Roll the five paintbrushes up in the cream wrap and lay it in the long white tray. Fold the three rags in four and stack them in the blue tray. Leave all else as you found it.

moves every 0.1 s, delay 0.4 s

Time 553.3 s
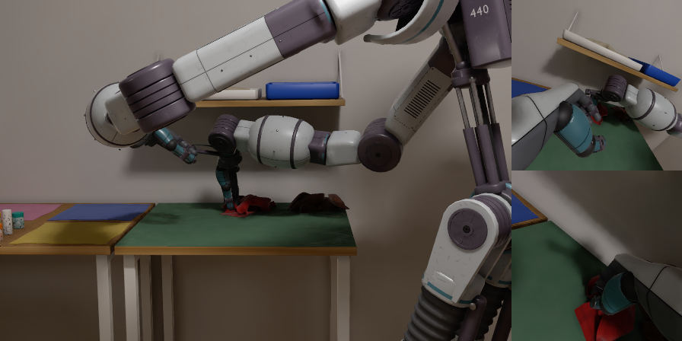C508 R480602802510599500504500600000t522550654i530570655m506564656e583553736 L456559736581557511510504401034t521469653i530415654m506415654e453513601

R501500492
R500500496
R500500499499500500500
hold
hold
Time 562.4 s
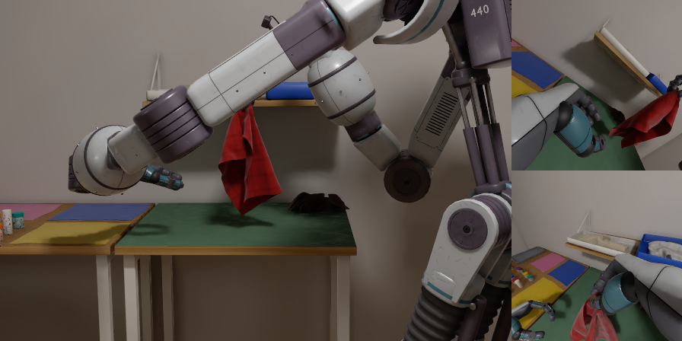C508 R493523736448585489480500598000t522550654i530570655m506564656e595570712 L448573718593531519520500402034t521469653i530415654m506415654e461526593

hold
hold
hold
hold
hold
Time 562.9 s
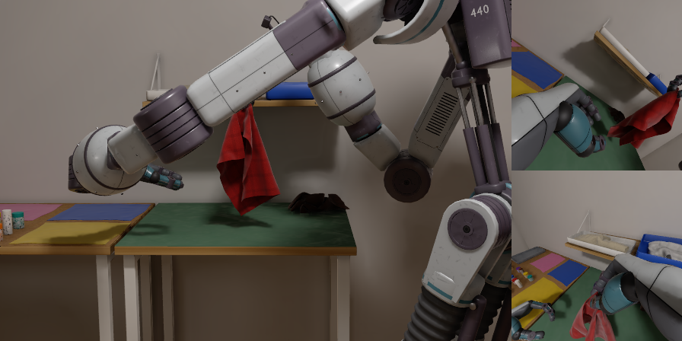C508 R493523736448585489480500598000t522550654i530570655m506564656e595570712 L448573718593531519520500402034t521469653i530415654m506415654e461526593

hold
hold
hold
hold
hold
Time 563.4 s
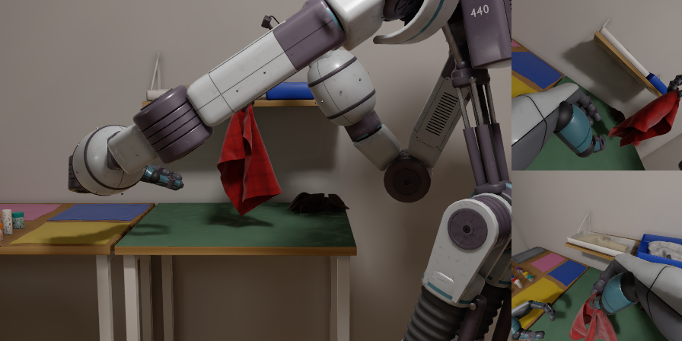C508 R493523736448585489480500598000t522550654i530570655m506564656e595570712 L448573718593531519520500402034t521469653i530415654m506415654e461526593

hold
hold
hold
hold
hold
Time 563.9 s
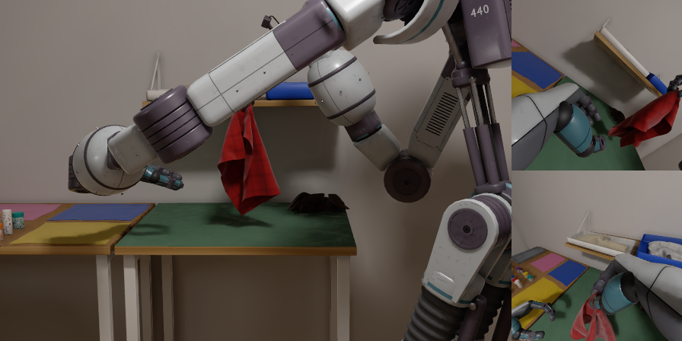C508 R493523736448585489480500598000t522550654i530570655m506564656e595570712 L448573718593531519520500402034t521469653i530415654m506415654e461526593

hold
hold
hold
L505501496500497500500t500502500i500498500m500498500
L510502492500494499500
L516503488501490499500e512507463
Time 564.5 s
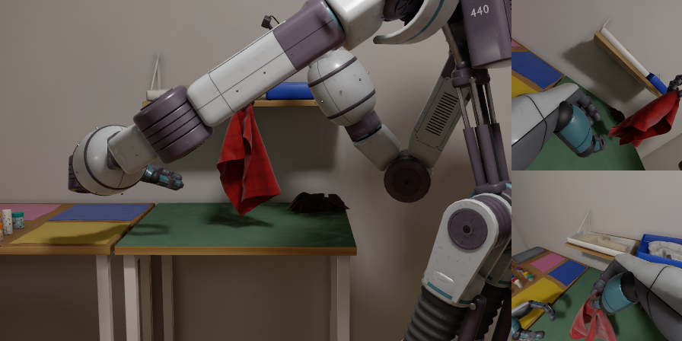C508 R493523736448585489480500598000t522550654i530570655m506564656e595570712 L448573718593531519520500402034t521469653i530415654m506415654e461526593

L521503487501488499500e518511456
L525504488501486498500e521510454
L526504491501485498500e523510457
L525504493501485498500e526512462
L526506494501486498500
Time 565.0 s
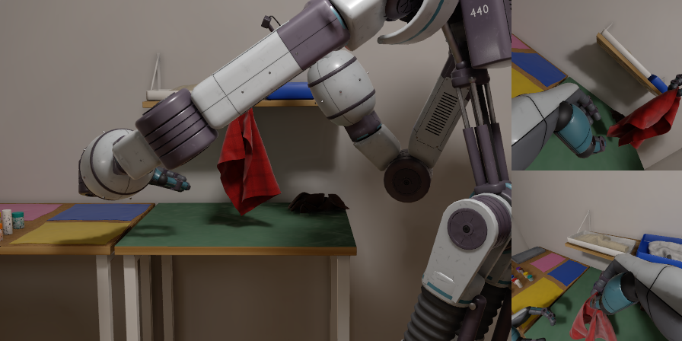C508 R493523736448585489480500598000t522550654i530570655m506564656e595570712 L453574715591530529530500405037t521471653i530413654m506413654e464527583

L526506496501486499500
L526506499501486499500e525512475
L526506504501488498500e527518483
L526507509501489498500e522517492
L525506516501490499500e516514499
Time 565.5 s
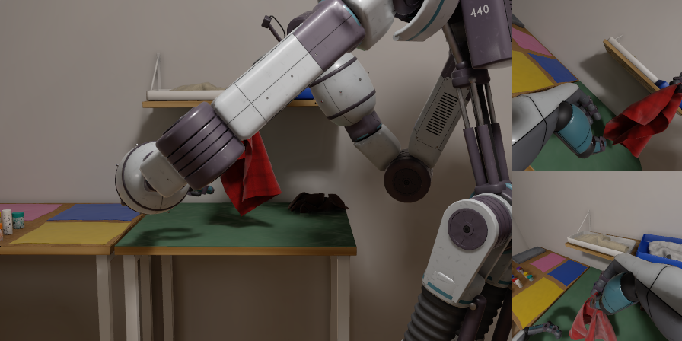C508 R493523736448585489480500598000t522550654i530570655m506564656e595570712 L466576712580527553555500416038t521471653i530413654m506413654e475533561

L523507519501491500500e512514504
L518507517501492500500e508512506
R500500500 L514506513500494499500e505509506
L507501507e502504504
Le501501502
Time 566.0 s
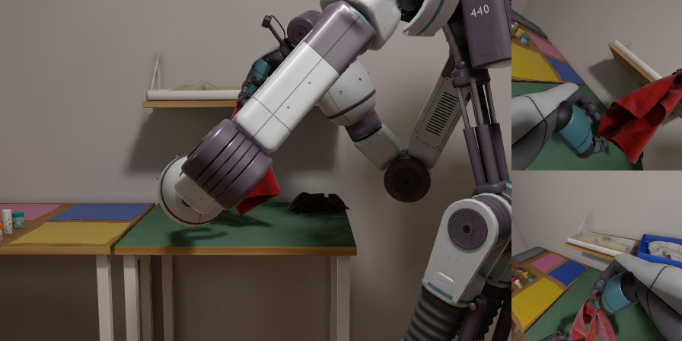C508 R494523736448585489480500598000t522550654i530570655m506564656e595569712 L480580717568525569572500430038t521471653i530413654m506413654e486540553

hold
hold
L502502503
L504502506
L507503509
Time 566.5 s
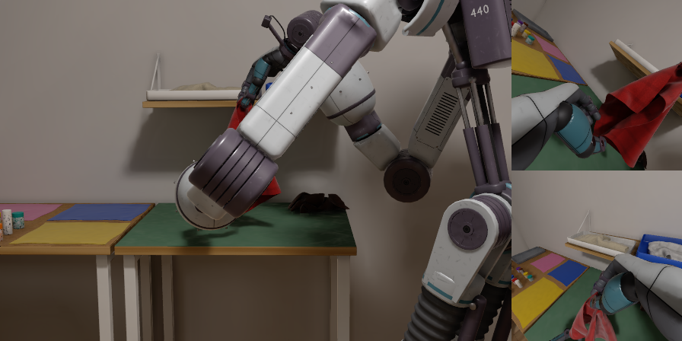C508 R493523736448585490480500598000t522550654i530570655m506564656e595570712 L484581722563524574576500435038t521471653i530413654m506413654e489544555

L509503511
L510504512
L509504512501500501500
L508504509
L506502506500500500500
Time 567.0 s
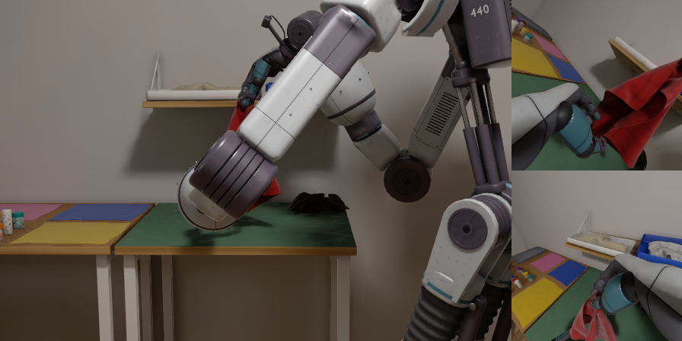C508 R493523736448585490480500598000t522550654i530570655m506564656e595569712 L487582724563524574576500435038t521471653i530413654m506413654e489545557

hold
L500501501
hold
hold
Lt500499500i500501500m500502500
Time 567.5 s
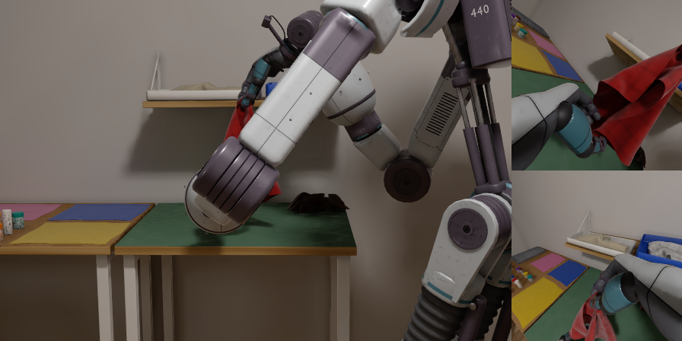C508 R494523736448585490480500598000t522550654i530570655m506564656e595569712 L491584729563524574576501435038t521471653i530413654m506413654e490548562

Lt500495500i500505500m500505500
Lm500505500
Li500505500m500505500
Lt500497500i500505500m500505500
Lt500497500i500505500m500505500
Lt500497500i500505500m500505500
Lt500497500i500505500m500505500
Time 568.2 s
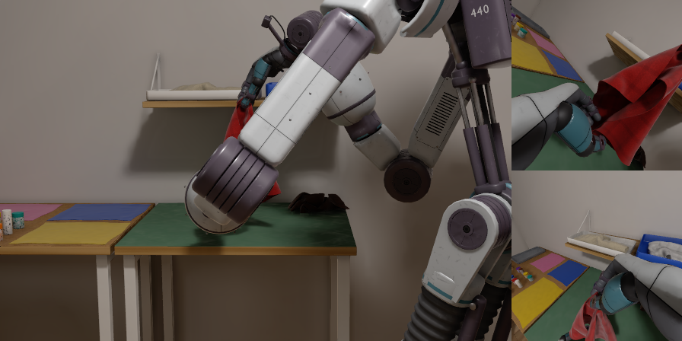C508 R494523736448585489480500598000t522550654i530570655m506564656e595569712 L491584729563524574576500435030t521467653i530416655m506417655e490548562

Lt500496500i500505500m500505500
Lt500496500i500505500m500505500
Lt500496500i500505500m500505500
Lt500496500i500505500m500505500
Lt500496500i500505500m500505500
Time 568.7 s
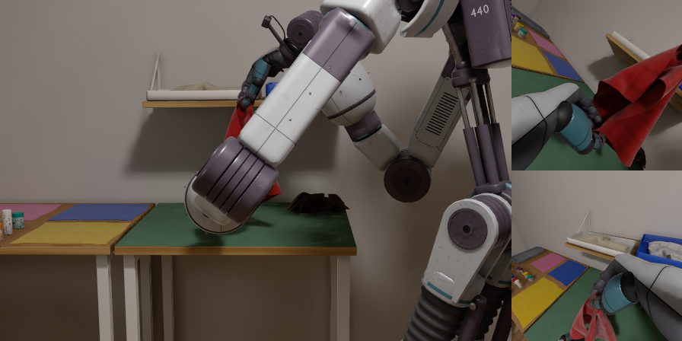C508 R494523736448585489480500598000t522550654i530570655m506564656e595569712 L491584729563524574576500435019t522463653i530424655m506424655e490548562

Lt500496500i500506500m500505500
Lt500496500i500506500m500506500
Lt499496500i500503500m500503500
Lt499496500i500505499m500504499
Lt500495500m500503500
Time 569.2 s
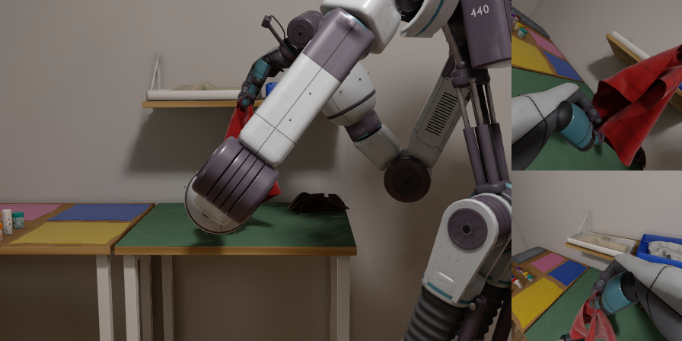C508 R493523736448585489480500598000t522550654i530570655m506564656e595569712 L491584729563524574576500435006t522458653i530431655m506432655e490548562

Lt500494500
Lt500497499m500501500
Lt501491497i499508497m500503498
Lt502483495i499513496m501506497
Lt502478492i499516494m501508496
